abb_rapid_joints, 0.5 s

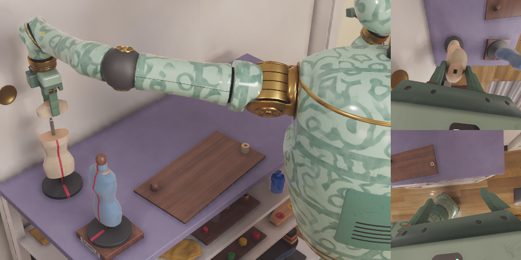R joints 111 22 -102 114 -110 70 -163, 411 19 323, 21 32 -92, 84 -54 0, 110. L joints 40 99 -51 46 138 -103 -72, 205 792 284, 1 -1 -100, -80 -59 0, 45. Torso joints 419. Base. Camera -1026 291 1173, 79 8 -60, 10 -99 0
T_ROB_R: MoveAbsJ [111.4,22.0,-102.1,113.5,-109.9,70.3,-163.4], vmax, fine, tool0;
T_ROB_R: g_MoveTo 110.0;
T_ROB_L: MoveAbsJ [40.3,98.9,-51.1,46.2,137.8,-102.7,-72.2], vmax, fine, tool0;
T_ROB_L: g_MoveTo 45.3;
Set_torso [418.8];
Set_base [0.0,0.0,0.0];

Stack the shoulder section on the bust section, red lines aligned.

T_ROB_R: MoveAbsJ [111.4,22.0,-102.1,113.5,-109.9,70.4,-163.4], vmax, fine, tool0;
T_ROB_L: MoveAbsJ [40.6,95.3,-48.3,41.0,134.2,-103.7,-77.1], vmax, fine, tool0;
T_ROB_L: g_MoveTo 42.7;
